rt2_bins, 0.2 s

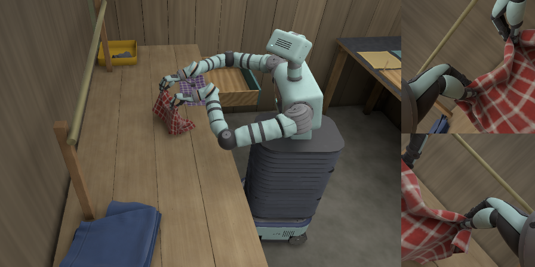R 706 -135 971, 54 22 -81, 76 29 59, 0, tips 14 36 106, 18 44 106, 3 39 106. L 642 5 969, 57 9 -81, -81 -11 -58, 0, tips 13 -31 106, 18 -43 106, 3 -43 106. Base. Camera 541 1262 1893, -3 -75 -66, -100 0 4

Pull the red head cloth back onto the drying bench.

0 135 126 121 128 128 118 255 128 128 128 128 128 128 128 128 128 143 131 121 128 128 118 255 128 128 128 128 128 128 128 128 128 128 128 128
